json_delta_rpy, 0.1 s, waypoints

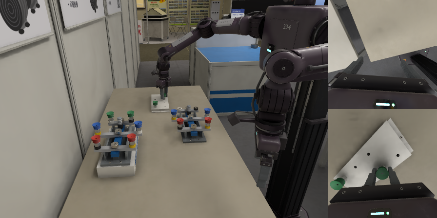R 486 -548 39, 0 0 -100, -74 -67 0, 32. L 436 382 191, 0 0 -100, -52 -86 0, 110. Base. Camera 798 792 609, -20 -88 -44, -97 23 -2

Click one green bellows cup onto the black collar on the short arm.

{"right": {"position": {"x": -0.6, "y": 0.7, "z": 0.9}, "rotation": {"roll": 0.3, "pitch": 0.1, "yaw": -0.2}, "grip": 0.00}, "left": {"position": {"x": -0.1, "y": 0.4, "z": -0.1}}, "base": {"forward": 0.1, "left": 0.1, "turn_left": 0.0}}
